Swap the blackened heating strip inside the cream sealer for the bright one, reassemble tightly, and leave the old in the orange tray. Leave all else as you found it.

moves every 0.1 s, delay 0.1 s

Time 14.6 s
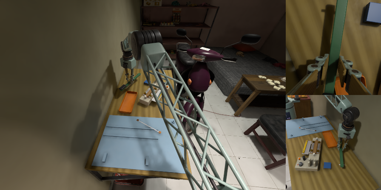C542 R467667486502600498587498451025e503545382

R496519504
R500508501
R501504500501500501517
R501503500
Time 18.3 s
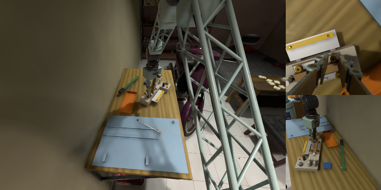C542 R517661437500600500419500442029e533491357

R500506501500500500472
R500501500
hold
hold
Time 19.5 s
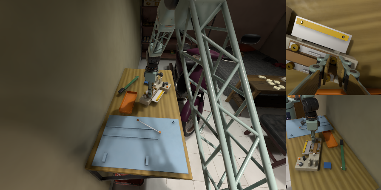C542 R517664437500600500477500403019e532493359

R500500500500459500500
R500500500500459500500
R501500500500459500500
R501500500500458500500
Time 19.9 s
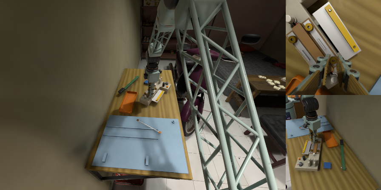C542 R517664437500600500537500407019e532493359

R500500500500458500500
R500500500500459500500
R500500500500459500500
R500500500500459500500
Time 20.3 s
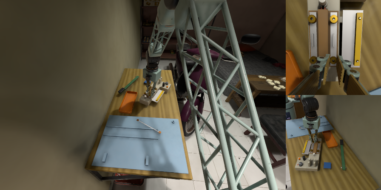C542 R517664437500600500584500446019e532493359

R500500500500459500500
R500500500500459500500
R500500500500458500500
R500500500500458500500
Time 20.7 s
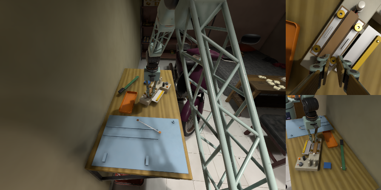C542 R517664437500600500600500505019e532493359

R500500500500459500500
R500500500500459500500
R500500500500459500500
R500500500500459500500
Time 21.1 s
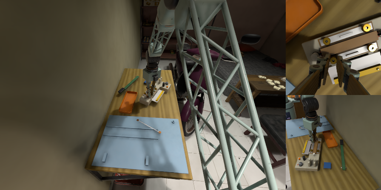C542 R517664437500600500578500562019e532493359

R500500500500459500500
R500500500500458500500
R500500500500458500500
R500500500500459500500
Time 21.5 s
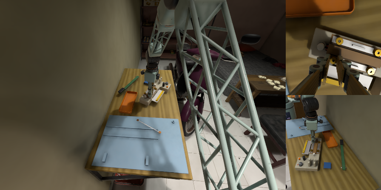C542 R517664437500600500527500596019e532493359

R500500500500459500500
R500500500500459500500
R500500500500459500500
R500500500500459500500
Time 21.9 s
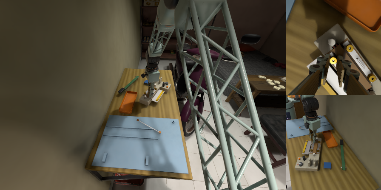C542 R517664437500600500467500594019e532493358

R500500500500458500500
R500500500500458500500
R500500500500459500500
R500500500500464500510
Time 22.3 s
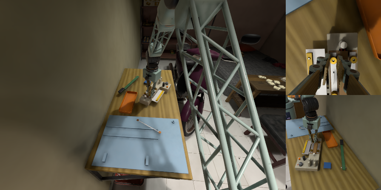C542 R517664437500600500418500557019e532492358

R500500500500479500507
hold
hold
R500500500500506500500
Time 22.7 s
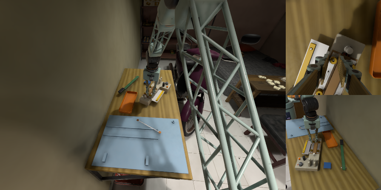C542 R517664437500600500403500526026e532492358

R500500500500521500500
R500500500500535500500
R500500500500541500500
R500500500500542500500
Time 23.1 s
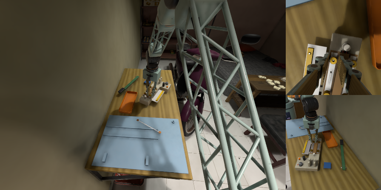C542 R517664437500600500415500552026e532492358

R500500500500541500500
R500500500500541500500
R500500500500541500500
R500500500500541500500
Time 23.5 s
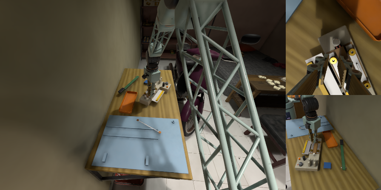C542 R517664437500600500461500592026e532492358

R500500500500542500500
R500500500500542500500
R500500500500541500500
R500500500500541500500
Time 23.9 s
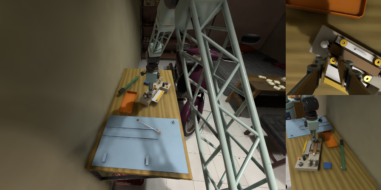C542 R517664437500600500522500598026e532493358

R500500500500541501500
R500500500500541501500
R500500500500541500500
R500500500500541500500
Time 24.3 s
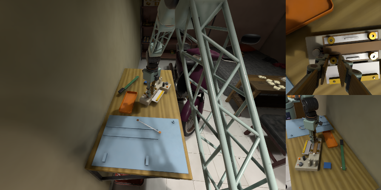C542 R517664437500600500574500567026e532492358

R500500500500541500500
R500500500500542500500
R500500500500541500500
R500500500500541500500
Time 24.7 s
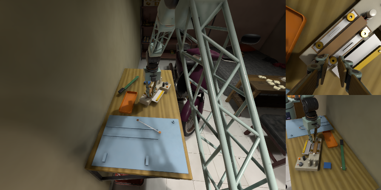C542 R517664437500600500599500511026e532492358

R500500500500541500500
R500500500500541500500
R500500500500541500500
R500500500500542501500
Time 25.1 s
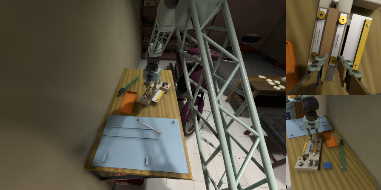C542 R518664437500600500588500452026e532492358

R500500500500542501500
R500500500500541500500
R500500500500541500500
R500501500500541500500
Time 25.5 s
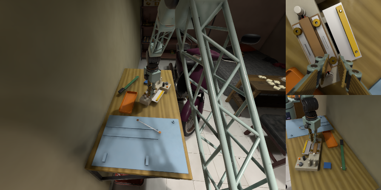C542 R517664437500600500543500410026e532492358

R500500500500541500500
R500500500500541500500
R500500500500542500500
R500500500500541500500
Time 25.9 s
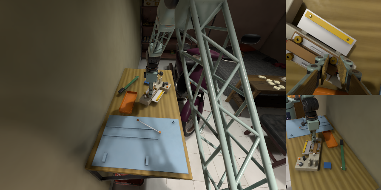C542 R518664437500600500483500402026e532492358

R500500500500541500500
R500500500500541500500
R500500500500534500485
R500500500500518500500
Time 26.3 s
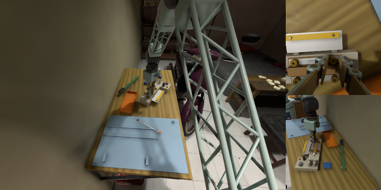C542 R518664437500600500429500430026e532493359

hold
hold
hold
hold
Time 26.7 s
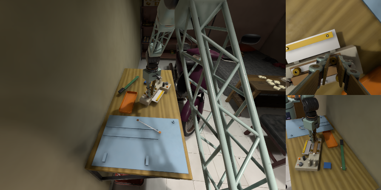C542 R518664437500600500418500442020e532493359

hold
hold
R500500500500482500500
R500500500500465500500
R500500500500459500500
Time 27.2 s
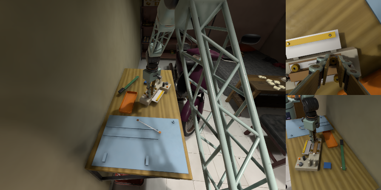C542 R517664437500600500430500429020e532493359

R500500500500459500500
R500500500500459500500
R500500500500459500500
R500500500500458500500
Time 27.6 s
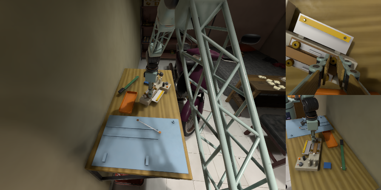C542 R517664437500600500484500401020e532493358

R500500500500458500500
R500500500500459500500
R500500500500459500500
R500500500500459500500
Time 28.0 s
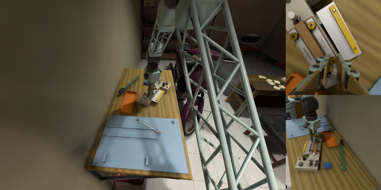C542 R518664437500600500545500410020e532493359

R500500500500459500500
R500500500500459500500
R500500500500458500500
R500500500500458500500
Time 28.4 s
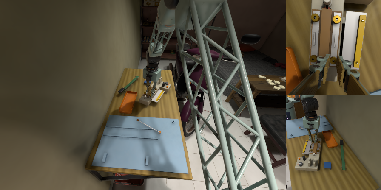C542 R517664437500600500588500453020e532493359

R500500500500459500500
R500500500500459500500
R500500500500459500500
R500500500500459500500
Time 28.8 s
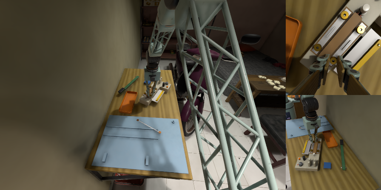C542 R517664437500600500599500513020e532493359

R500500500500459500500
R500500500500458500500
R500500500500458500500
R500500500500459500500
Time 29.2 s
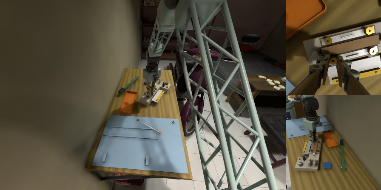C542 R517664437500600500573500569020e532493359

R500500500500459500500
R501500500500459500500
R501500500500459500500
R500500500500459500500
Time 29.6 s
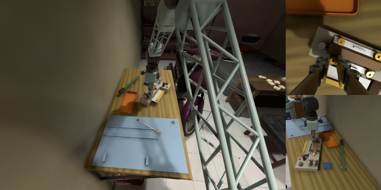C542 R517664437500600500520500598020e532493359

R500500500500458500500
R500500500500458500500
R501500500500459500500
R501500500500459500500
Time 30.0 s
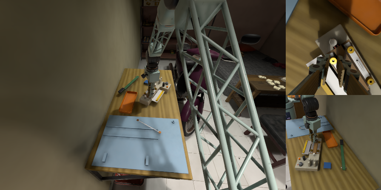C542 R517664437500600500459500591020e532493359

R501500500500459500500
R500500500500459500500
R500500500500459500500
R500500500500463500510
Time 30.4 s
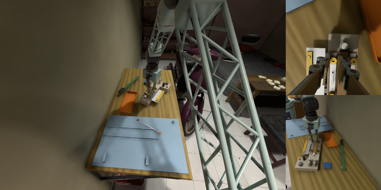C542 R517664437500600500414500551020e532493359

R501500500500479500507
hold
R500500500
R499500500500505500500
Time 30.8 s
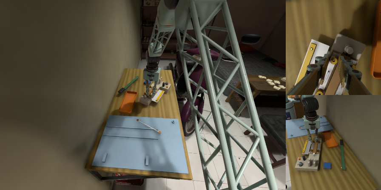C542 R518664437500600500404500526027e532493359

R500500500500521500500
R500500500500535500500
R500500500500541500500
R500500500500542500500
